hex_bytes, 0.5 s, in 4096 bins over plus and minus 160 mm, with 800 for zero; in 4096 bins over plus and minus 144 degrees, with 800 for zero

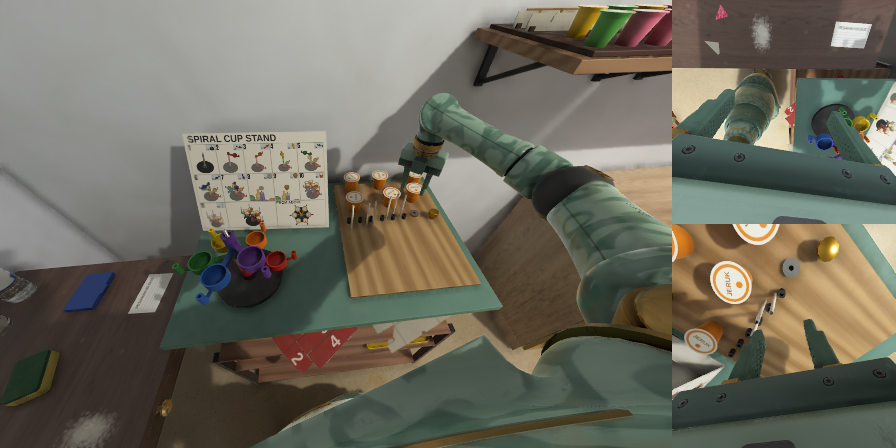R 228 423 521, -1 100 -1, 86 1 -50, 46. L -472 230 72, 0 100 0, 11 0 99, 110. Base. Camera 577, 0 75 67, 100 0 0

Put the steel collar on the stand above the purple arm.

A2D922B8E7FE8007EDA21800800800800800800000800800800
